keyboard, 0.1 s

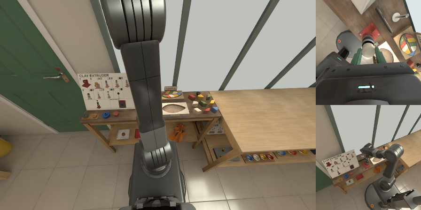R -79 489 541, 0 100 1, 51 -1 86, 39. Base. Camera 717, 0 75 66, 100 0 0

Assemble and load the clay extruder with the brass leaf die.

> a1 f4 x6
